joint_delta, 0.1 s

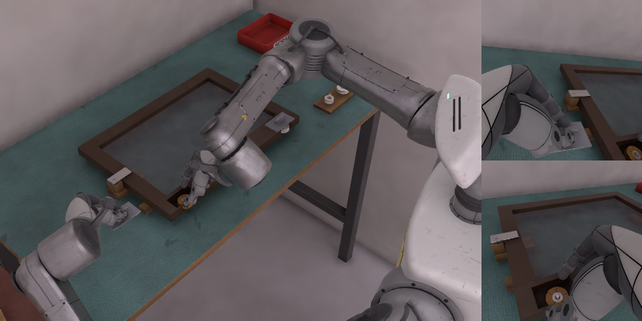R joints 92 36 -76 109 -127 102 -28, 606 -9 67, 40 30 -86, 59 -81 0, 23, tips 14 23 134, 17 78 135, 6 47 80, -10 43 72. L joints 44 39 -9 86 -100 74 -151, 673 133 106, -17 -72 -67, -97 23 0, 0, tips 17 -41 134, 17 -60 135, 7 -49 68, -11 -47 61. Torso joints 580. Base. Camera 66 716 1003, 35 -64 -69, -88 -48 0

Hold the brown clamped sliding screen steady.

R499499499500499500501499t500500500i500500500m500499500r500500499 Lt500492498i501508498m500501499r500500500 B500500500
